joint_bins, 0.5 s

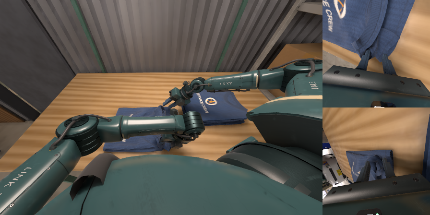R joints 79 71 -106 106 -80 29 -135, 468 -252 858, 37 53 -77, -25 -74 -63, 35. L joints 69 -23 -101 84 -119 105 -95, 278 -146 846, 26 26 -93, -35 -87 -34, 35. Torso joints 396. Base. Head -26 49. Camera 100 -34 1322, 60 -29 -75, -43 -90 0

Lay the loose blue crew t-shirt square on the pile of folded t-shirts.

158 124 126 144 81 192 191 82 130 137 144 144 129 111 127 82 128 128 128 128 128 128
